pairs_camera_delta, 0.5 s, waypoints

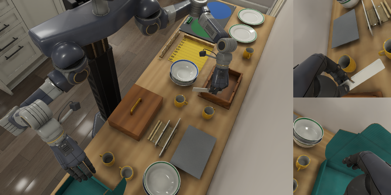R -227 220 747, 0 54 84, 70 61 -38, 96, tips 15 -12 123, 21 106 124, 4 106 125, -13 107 122, -28 104 102. L 336 -42 1093, 1 47 88, 12 -88 47, 0, tips 15 -40 125, 24 -54 126, 7 -54 125, -10 -42 56, -22 -42 50. Base. Camera 1877, 0 -54 -84

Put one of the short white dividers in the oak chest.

R: position x=+0 y=+1 z=+0 | L: position x=+91 y=-35 z=+46 rotation rx=+1.4 ry=+13.2 rz=+19.1 thumb thumb_x=+1 thumb_y=-15 thumb_z=-5 index index_x=-1 index_y=+7 index_z=-3 middle middle_x=-1 middle_y=+8 middle_z=-4 ring ring_x=+0 ring_y=+1 ring_z=+1 little little_x=+1 little_y=+1 little_z=+0 | base forward=+0 left=+0 turn_left=+0.0
